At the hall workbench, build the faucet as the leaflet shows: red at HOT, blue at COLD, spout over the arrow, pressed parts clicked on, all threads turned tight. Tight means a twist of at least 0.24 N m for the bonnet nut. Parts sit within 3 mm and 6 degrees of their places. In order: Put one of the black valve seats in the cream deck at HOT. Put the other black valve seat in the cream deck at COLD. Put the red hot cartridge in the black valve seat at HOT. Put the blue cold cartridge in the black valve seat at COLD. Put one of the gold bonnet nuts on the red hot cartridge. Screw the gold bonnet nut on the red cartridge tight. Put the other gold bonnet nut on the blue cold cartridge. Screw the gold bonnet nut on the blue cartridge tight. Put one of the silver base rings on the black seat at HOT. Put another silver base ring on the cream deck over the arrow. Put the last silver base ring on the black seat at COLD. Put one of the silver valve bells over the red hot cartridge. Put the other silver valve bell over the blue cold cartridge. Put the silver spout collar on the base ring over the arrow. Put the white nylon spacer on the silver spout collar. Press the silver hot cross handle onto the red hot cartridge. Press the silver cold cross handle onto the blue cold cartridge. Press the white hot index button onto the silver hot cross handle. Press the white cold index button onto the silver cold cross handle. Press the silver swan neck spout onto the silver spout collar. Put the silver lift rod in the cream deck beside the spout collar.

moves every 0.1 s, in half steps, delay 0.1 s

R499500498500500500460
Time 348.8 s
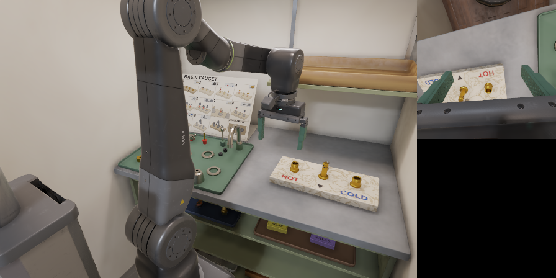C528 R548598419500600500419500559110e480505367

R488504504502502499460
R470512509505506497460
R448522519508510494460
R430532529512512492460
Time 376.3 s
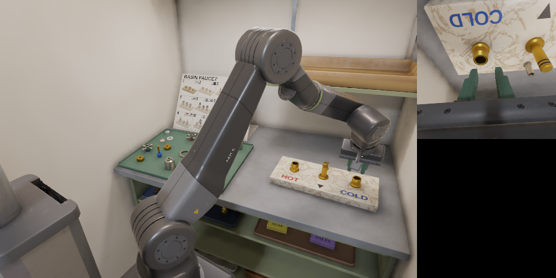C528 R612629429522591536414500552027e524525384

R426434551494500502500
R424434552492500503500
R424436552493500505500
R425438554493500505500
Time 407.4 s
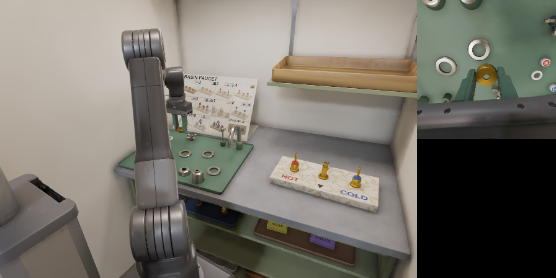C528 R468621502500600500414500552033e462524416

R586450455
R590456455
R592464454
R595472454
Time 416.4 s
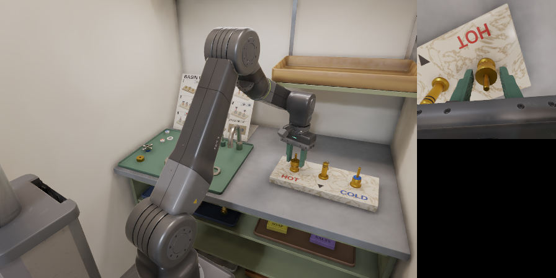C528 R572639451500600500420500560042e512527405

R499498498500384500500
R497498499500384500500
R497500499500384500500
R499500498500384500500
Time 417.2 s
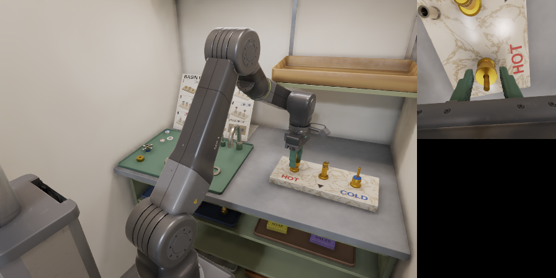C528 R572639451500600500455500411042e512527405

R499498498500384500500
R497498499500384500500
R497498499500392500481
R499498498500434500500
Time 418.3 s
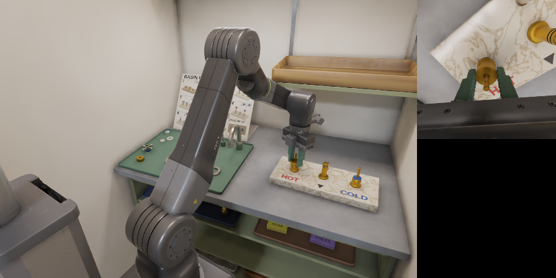C528 R572638451500600500547500412033e512527405

R499500498500598500500
R499500498500614500500
R499500498500616500500
R499500498500616500500
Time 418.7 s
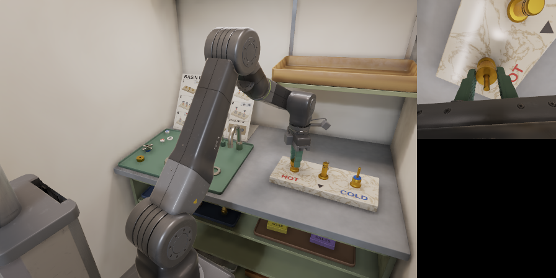C528 R572639451500600500481500402033e512527405

R499500498500616500500
R499500498500616500500
R499500498500616500500
R499500498500616500500
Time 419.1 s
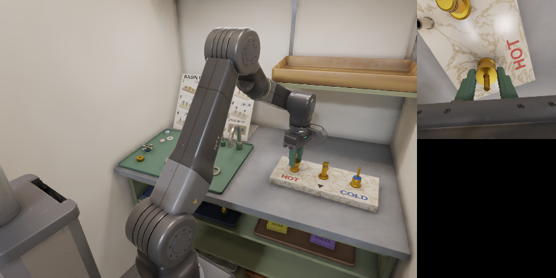C528 R572639451500600500413500452033e512527405

R498500497500616500500
R498500497500616500500
R498500497500616500500
R498500497500616500500
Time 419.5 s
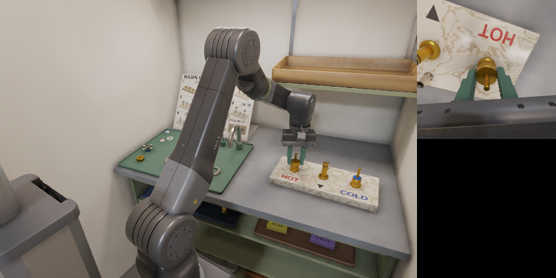C528 R572639451500600500407500536033e512527404

R496500498500616500500
R496500498500616500500
R496500498500616500500
R496500498500616500500
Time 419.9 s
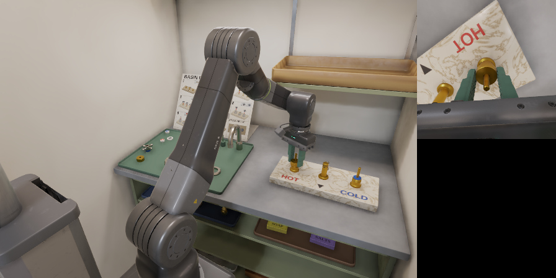C528 R573639451500600500468500595033e511527405

R496500498501616502500
R496500498501616502500
R497500499500616500500
R497500499500616500500
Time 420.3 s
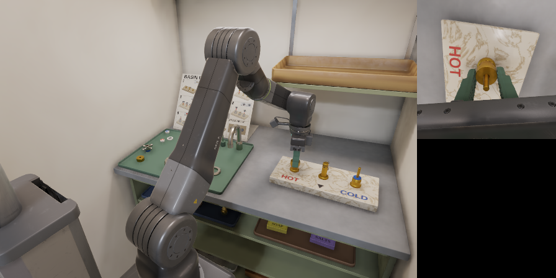C528 R573639451500600500552500586033e512527405

R497500499501616502500
R497500499500616500500
R497500499500616500500
R497500499500616500500
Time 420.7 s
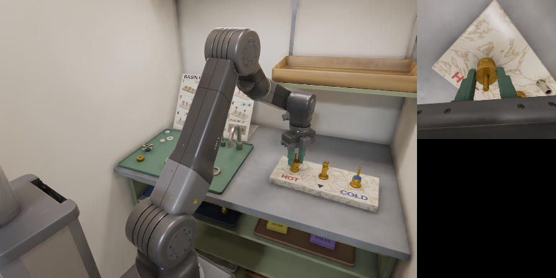C528 R572639451500600500599500515033e512527405

R497500499500608500510
R497500499500568500509
R497500499500526500500
hold
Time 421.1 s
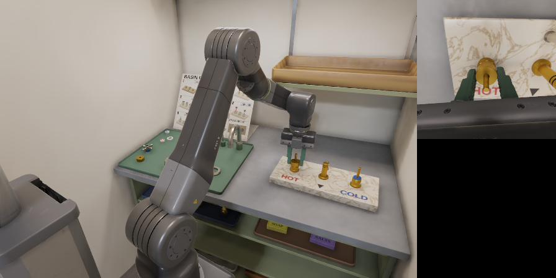C528 R572639451500600500589500454033e512527405

hold
hold
hold
hold
R499498498502450499500
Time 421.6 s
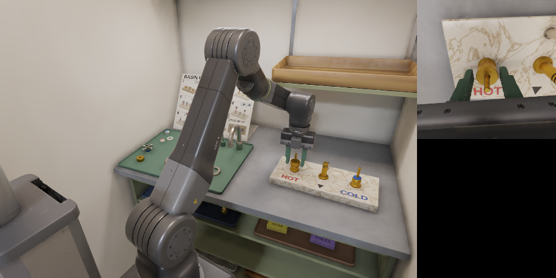C528 R572639451500600500589500454042e512527405

R499498498502402499500
R499498498500386500500
R500498500500384500500
R500498500500384500500
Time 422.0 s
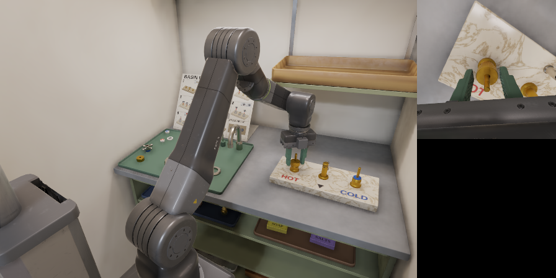C528 R572639451500600500595500531042e512527405

R499498498500384500500
R499498498500384500500
R499500498500384500500
R499500498500384500500
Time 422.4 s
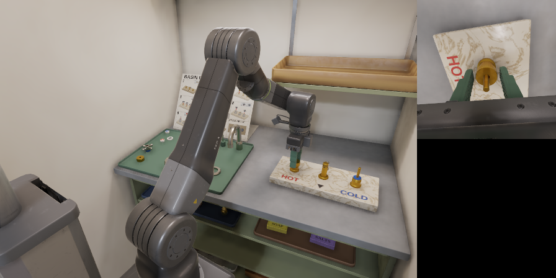C528 R572639451500600500537500593042e512527405

R497498499500384500500
R497498499500386500500
R499498498500386500500
R499498498500384500500
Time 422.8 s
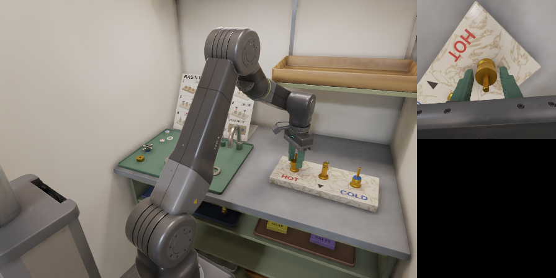C528 R572639451500600500454500589042e512527405

R499498498500384500500
R499498498500384500500
R499500498500384500500
R499500498500384500500
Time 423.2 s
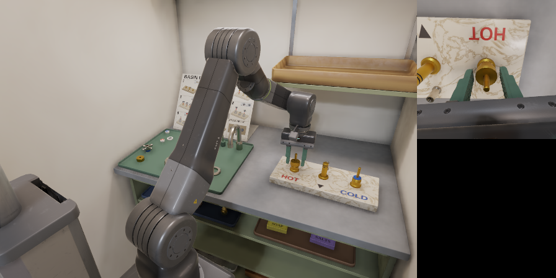C528 R572639451500600500402500521042e512527405

R497498499502384499500
R497498499502384499500
R499498498500384500500
R499498498499384498500
